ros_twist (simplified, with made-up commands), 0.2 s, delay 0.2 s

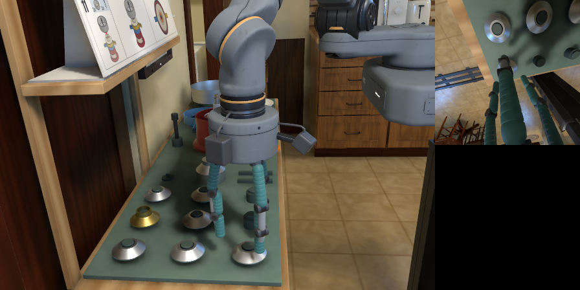R 416 394 65, 0 0 -100, 50 -87 0, 70. Camera 374 932 434, 14 -92 -38, -99 -12 -6

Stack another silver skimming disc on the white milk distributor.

twist: {linear: {x: 0.000, y: 0.000, z: 0.000}, angular: {x: 0.00, y: 0.00, z: 0.00}}
gripper: {position: 0.070}
